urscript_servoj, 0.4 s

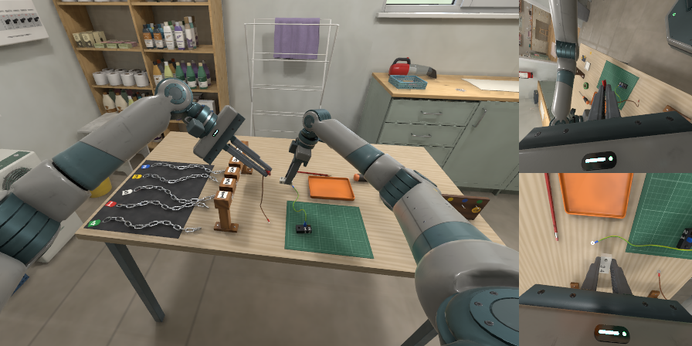R joints 56 49 -39 70 72 -91 -43, 712 -477 67, 17 22 -96, -79 61 0, 24. L joints 82 -3 -66 71 110 -77 67, 543 -274 290, -38 -64 -67, -7 74 -67, 4. Torso joints 693. Camera 134 -44 632, 71 -37 -60, -47 -88 0
servoj([0.9720, 0.8522, -0.6878, 1.2234, 1.2519, -1.5835, -0.7558]) # right
rq_move(207) # right
servoj([1.4295, -0.0595, -1.1575, 1.2340, 1.9173, -1.3470, 1.1723]) # left
rq_move(247) # left
set_torso([0.693])

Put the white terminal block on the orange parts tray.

servoj([0.7260, 1.0387, -0.4557, 1.6001, 1.5680, -1.4445, -0.7897]) # right
rq_move(255) # right
servoj([1.2960, -0.0180, -1.1044, 1.2853, 1.8681, -1.1443, 0.9212]) # left
rq_move(255) # left
